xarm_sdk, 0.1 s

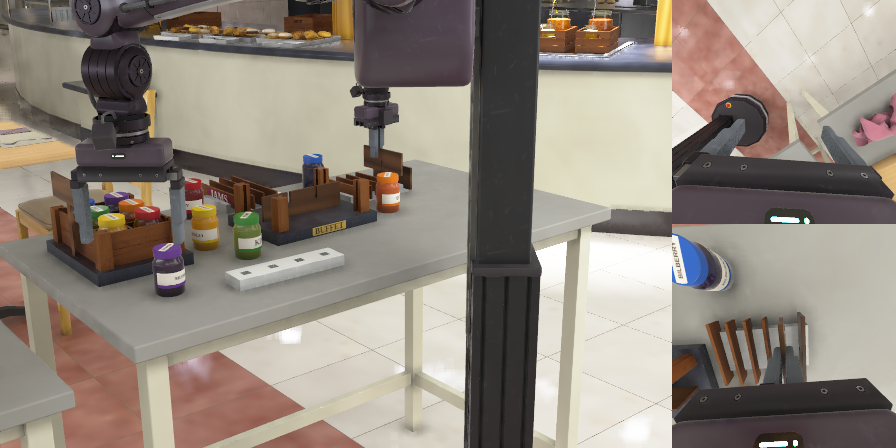R 133 -717 97, 1 0 -100, -72 -70 0, 5. L 401 420 245, 0 0 -100, 100 -2 0, 110. Base. Camera 45 1484 586, 8 -95 -29, -100 -8 -2
right.set_servo_cartesian([133.2, -717.3, 96.9, -179.8, -0.3, -45.9])
right.set_gripper_position(37)
left.set_servo_cartesian([400.6, 420.2, 244.8, -179.9, -0.1, 88.9])
left.set_gripper_position(850)
base.move(0.0, 0.0, 0.0)

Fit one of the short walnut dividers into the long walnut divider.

right.set_servo_cartesian([139.1, -706.6, 142.5, -179.8, 0.0, -45.9])
right.set_gripper_position(0)
left.set_servo_cartesian([400.5, 420.8, 244.6, -179.9, 0.1, 88.9])
